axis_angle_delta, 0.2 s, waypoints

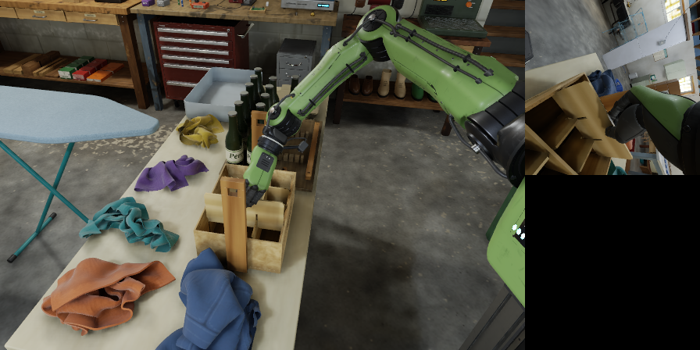R 463 -421 172, 49 -11 -86, 24 97 1, 0, tips 15 39 124, 24 54 125, 7 53 125, -10 43 56. Base. Camera 516 248 773, -11 -78 -61, -99 14 1

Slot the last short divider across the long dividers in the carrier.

position: -0.1 0.0 -1.8; rotation: 0.65 -0.27 0.71 0.1; thumb: -0.1 1.2 -0.5; index: -0.1 -0.5 -0.2; middle: -0.1 -0.6 -0.3; ring: 0.0 0.0 0.0
base: 0.0 0.0 0.0
